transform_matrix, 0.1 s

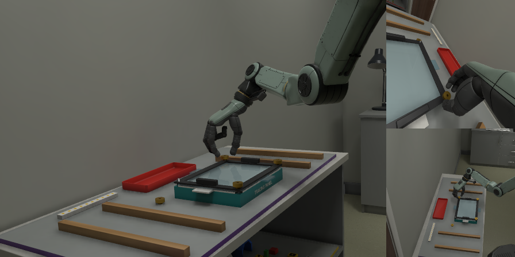R 487 -465 91, 0 0 -100, 97 26 0, 32, tips 19 31 149, 31 81 150, 9 82 149, -14 50 74. Base. Camera 275 878 370, 22 -96 -15, -97 -22 -6
matrix: -0.259 0.966 -0.002 0.487 0.966 0.259 0.004 -0.465 0.005 -0.001 -1.000 0.091; gripper: 0.032; thumb: 0.019 0.031 0.149; index: 0.031 0.081 0.150; middle: 0.009 0.082 0.149; ring: -0.014 0.050 0.074
base: 0.000 0.000 0.000

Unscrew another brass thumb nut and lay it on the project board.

matrix: 0.049 0.999 -0.001 0.487 0.999 -0.049 0.001 -0.464 0.001 -0.001 -1.000 0.094; gripper: 0.031; index: 0.031 0.082 0.149; ring: -0.014 0.048 0.079
